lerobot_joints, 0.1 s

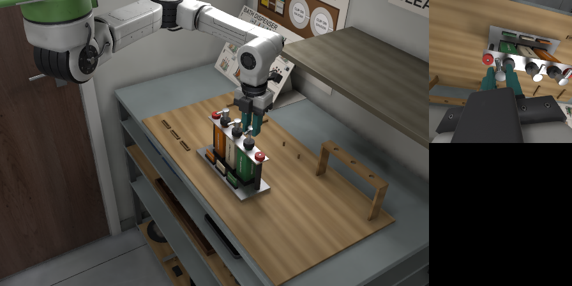R joints -35 88 96 103 -87 -84 90, 753 -135 234, 1 0 -100, -37 93 -1, 22. Torso joints 568. Base. Camera 154 -934 950, 41 68 -61, 86 -51 0
{"j1.pos": -34.5, "j2.pos": 88.4, "j3.pos": 96.5, "j4.pos": 102.6, "j5.pos": -86.8, "j6.pos": -83.7, "j7.pos": 90.1, "grip.pos": 24, "t1.pos": 567.8, "forward.pos": 0.0, "left.pos": 0.0, "turn_left.pos": 0.0}

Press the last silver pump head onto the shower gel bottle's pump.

{"j1.pos": -36.5, "j2.pos": 90.1, "j3.pos": 96.8, "j4.pos": 102.0, "j5.pos": -88.6, "j6.pos": -83.0, "j7.pos": 108.4, "grip.pos": 14, "t1.pos": 563.8, "forward.pos": 0.0, "left.pos": 0.0, "turn_left.pos": 0.0}
